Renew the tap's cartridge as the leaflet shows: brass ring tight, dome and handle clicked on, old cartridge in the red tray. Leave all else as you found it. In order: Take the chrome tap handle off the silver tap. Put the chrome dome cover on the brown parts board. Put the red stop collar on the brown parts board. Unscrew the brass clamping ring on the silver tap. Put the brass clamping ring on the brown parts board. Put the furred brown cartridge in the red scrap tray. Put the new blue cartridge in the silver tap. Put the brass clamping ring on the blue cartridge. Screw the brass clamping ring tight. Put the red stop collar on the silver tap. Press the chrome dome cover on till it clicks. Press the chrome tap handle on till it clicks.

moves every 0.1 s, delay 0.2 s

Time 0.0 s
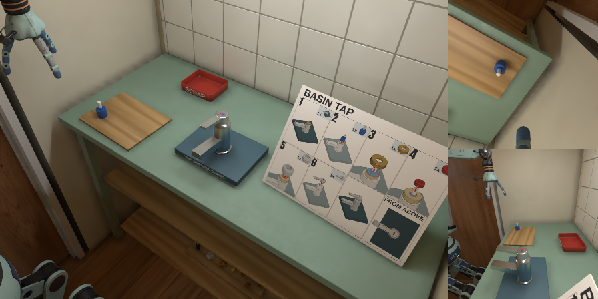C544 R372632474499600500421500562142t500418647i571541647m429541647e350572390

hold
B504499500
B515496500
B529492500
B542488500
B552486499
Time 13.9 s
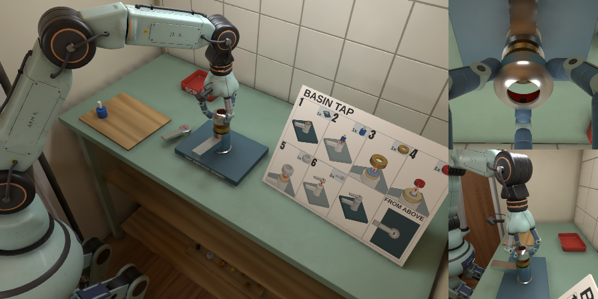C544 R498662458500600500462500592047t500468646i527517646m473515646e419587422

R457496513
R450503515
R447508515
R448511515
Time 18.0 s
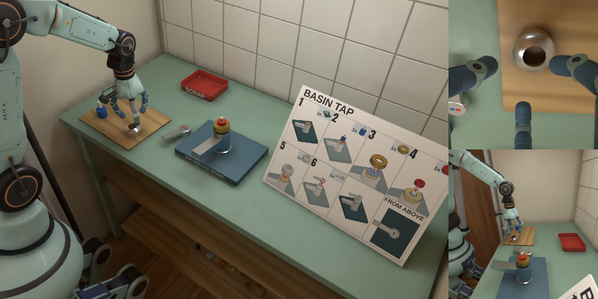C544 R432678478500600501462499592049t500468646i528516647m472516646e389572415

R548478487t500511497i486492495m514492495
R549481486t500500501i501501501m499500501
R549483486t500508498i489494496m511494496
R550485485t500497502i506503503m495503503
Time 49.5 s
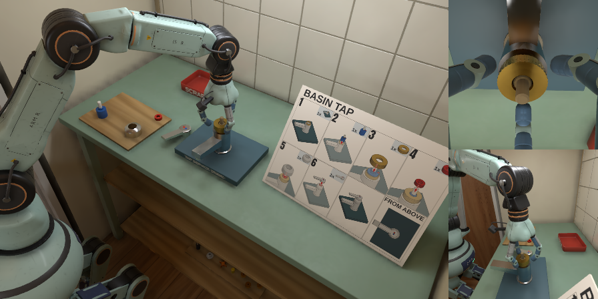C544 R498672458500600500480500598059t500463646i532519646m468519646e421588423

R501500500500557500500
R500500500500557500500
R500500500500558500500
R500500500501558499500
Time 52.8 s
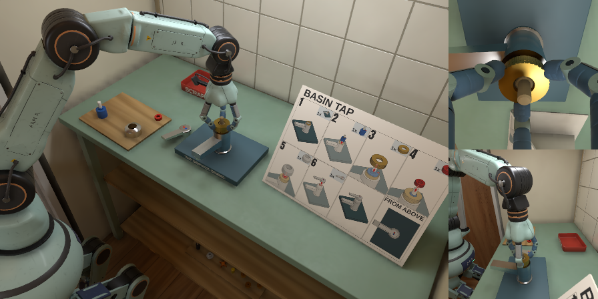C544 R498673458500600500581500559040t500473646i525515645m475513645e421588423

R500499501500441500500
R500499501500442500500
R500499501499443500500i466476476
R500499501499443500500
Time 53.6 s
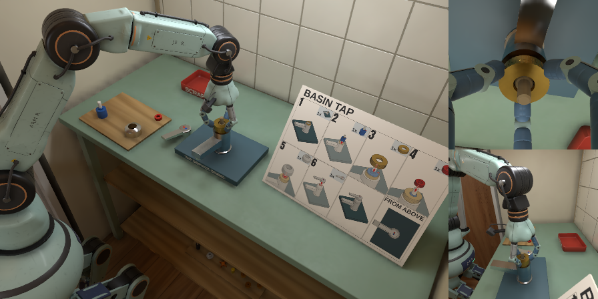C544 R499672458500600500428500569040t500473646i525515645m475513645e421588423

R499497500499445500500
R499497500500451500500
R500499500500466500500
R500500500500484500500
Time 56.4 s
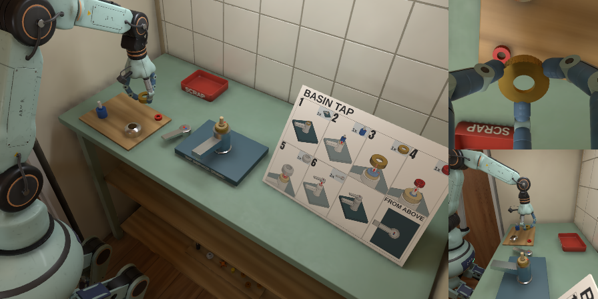C544 R432682503501600499453501588040t500472646i526513645m476513645e397581433

R496511502
R499503500
hold
R501500500
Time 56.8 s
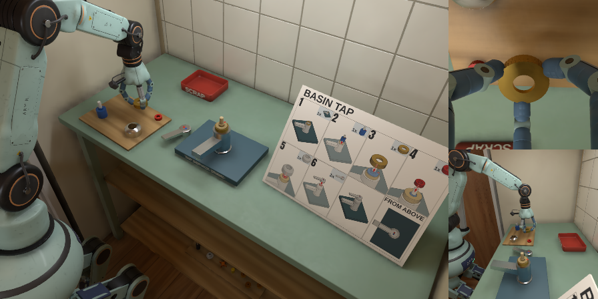C544 R429687505500600500461500592040t500472646i526513645m476512645e397582436

hold
hold
R500507500
R500516500
R500521500
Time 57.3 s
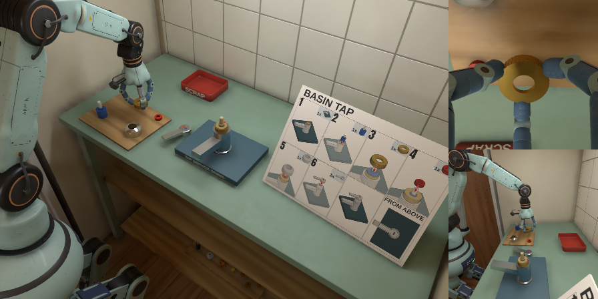C544 R430688505500600500461500592040t500472646i526513645m476512645e397583436

R500520500m533479478
R500515499
R500508499t500524489i472481483m526483485
R500503500t500508497i490493496m509494496
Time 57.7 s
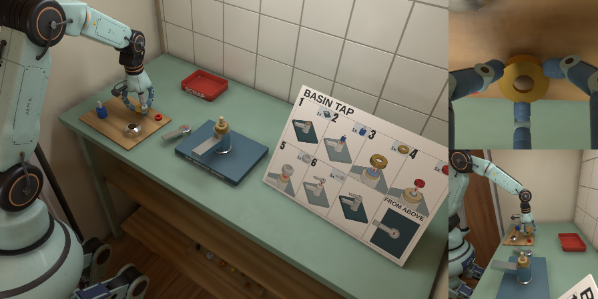C544 R429696505500600500461500592040t500472646i526513645m476512645e399585439

Rt500499500i501500500m499500500
Rt500497500i503502500m498502500
Rt500496500i504502500m496502500
Rt500494500i505504500m495504500
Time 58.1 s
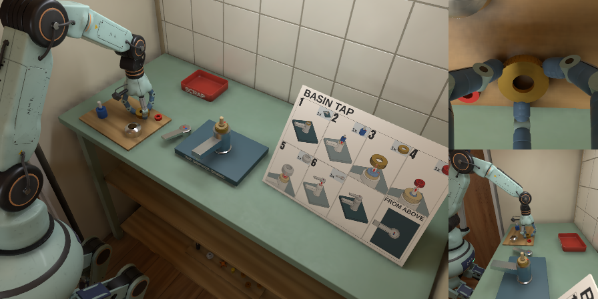C544 R430698505500600500461500592044t500470646i527514646m474513645e399585440

Ri504503501m495504501
Ri502502501
R500499500t500496500i503502501m496503501
R500493500i502502500
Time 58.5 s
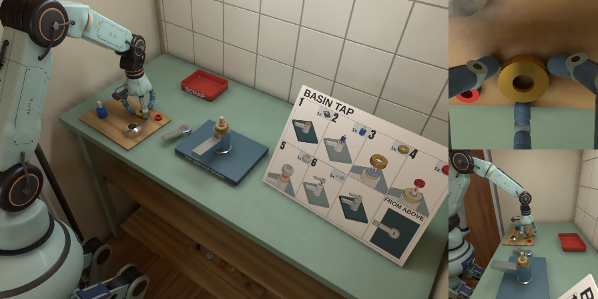C544 R429698505500600500461500592056t500464646i532517646m469517646e399585440

R500486500
R500478500
R501472499t500505500i495497500m505498500
R509466494t500511500i490494500m510495500
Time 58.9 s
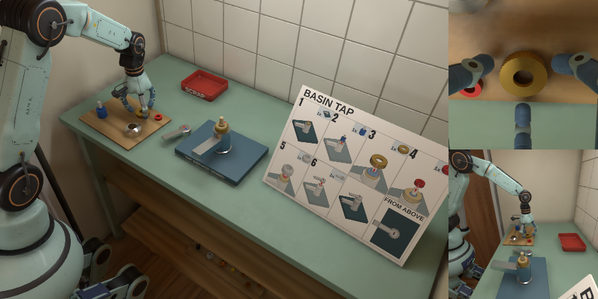C544 R430693505500600500461500592062t500461646i534519646m466519646e398584437

R519463488t500511500i490494500m510494500
R528466482t500511500i490494500m510494500
R535472478t500502500i496498499m503498499
R538477475499501500500t500512496i484491493m516491493
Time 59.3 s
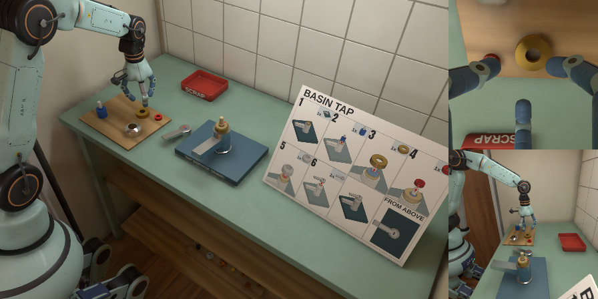C544 R435678501500600500461500592043t500471646i526514646m475515646e397580430

R539480474t500504500i496498500m504498500
R540482474t500503501m501499502
R541484474t500498501i502501502m498501502
R541486473t500513494i484491491m516491491
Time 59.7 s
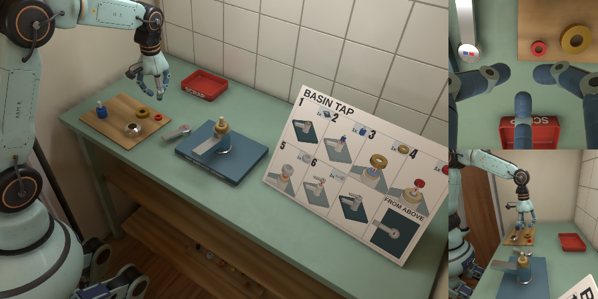C544 R451668490500600500462499592022t500479645i516509644m484509644e399578426

R542487473t500500501i500501500m501500500
R542488472t500507498i492495496m509495496
R542489473t500493504i510506505m490505505
R543491472
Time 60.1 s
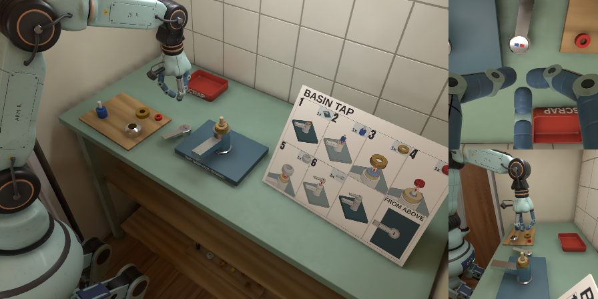C544 R469662478499600500462499592011t500483644i510506642m489506643e405580424

R542493472
R540496473
R537499476m499501501
R528504482
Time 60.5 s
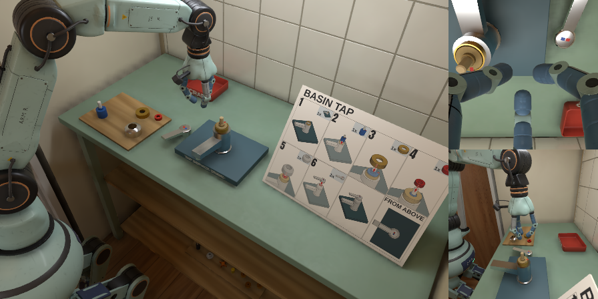C544 R488658465499600500462499592026t500479647i518510646m482510646e414584423

R518507489
R508505495
hold
hold
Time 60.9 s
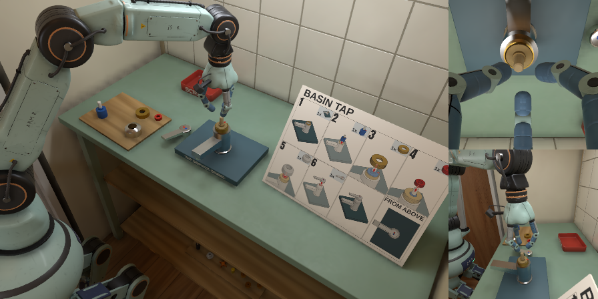C544 R498660458499600500462500592027t500478647i519511646m481510647e420587422

hold
R500506500
R499513500
R499517500
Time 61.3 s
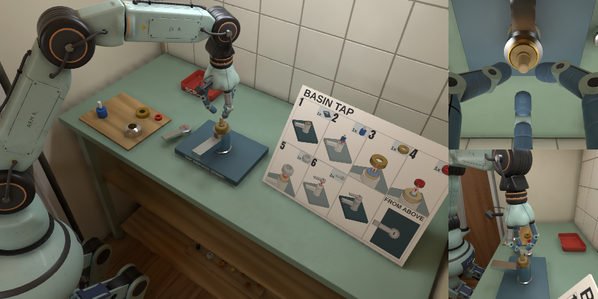C544 R499660458500600500462500592027t500478647i519511646m481510647e420587422

R500517500
R500513500
R500507500
hold
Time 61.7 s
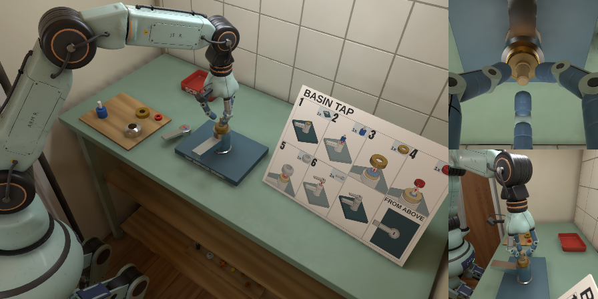C544 R498667458500600500462500592027t500478647i519511646m481510647e421588423

R500501500
Rt500506500i497498501m505497500
hold
Rt500506500i496498500m505497500
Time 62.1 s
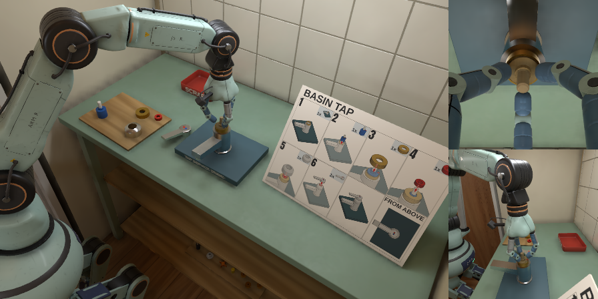C544 R498669458500600500462500592027t500478647i519511646m481510647e421588423

Rt500506500i495497500m505497500
Rt500506500i495497500m505497500
Rt500506500i495497500m505497500
Rt500501499i495497499m506497499
